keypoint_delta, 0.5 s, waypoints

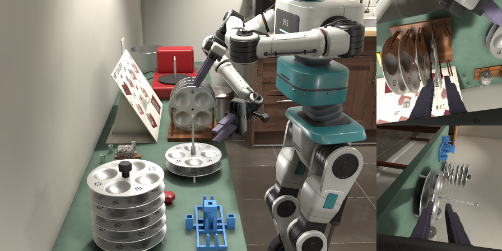R 88 615 1414, -59 17 -79, -10 -98 -14, 27. L 26 481 1607, -50 86 1, -2 0 -100, 24. Base. Camera 1495, -1 38 93, 100 2 0

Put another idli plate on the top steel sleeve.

R500500500 L481533501501501524500501476
